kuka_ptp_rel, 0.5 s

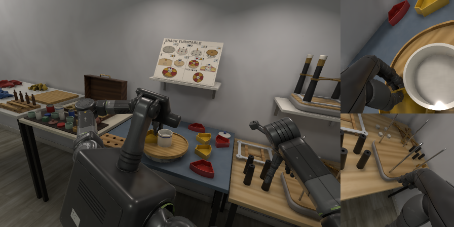R joints 145 65 -89 112 -99 101 -115, 520 -328 194, 0 0 -100, 92 -39 0, 96, tips 15 -12 123, 21 106 124, 4 106 125, -13 107 122, -28 104 102. L joints 142 68 -109 115 74 -76 56, 558 322 78, -1 4 -100, -99 -13 0, 2, tips 10 -37 124, 23 -51 125, 6 -55 125, -10 -43 56, -22 -41 51. Torso joints 81. Base. Camera -129 -358 594, 71 61 -37, 67 -74 8

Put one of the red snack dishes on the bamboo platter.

R: PTP_REL {A1 0.06, A2 0.01, A3 0.04, A4 -0.01, A5 0.03, A6 0.04, A7 -0.03}
L: PTP_REL {A1 4.73, A2 -6.53, A3 2.75, A4 -6.64, A5 6.62, A6 -4.70, A7 -2.09}
L: GRIP(44.4)
L: SET_thumb({thumb_x 3.4, thumb_y 20.0, thumb_z 0.1})
L: SET_index({index_x 0.4, index_y -24.5, index_z -0.1})
L: SET_middle({middle_x 0.2, middle_y -20.7, middle_z -0.1})
L: SET_ring({ring_x 0.3, ring_y 2.4, ring_z 8.4})
L: SET_little({little_x 0.5, little_y 2.2, little_z 5.3})
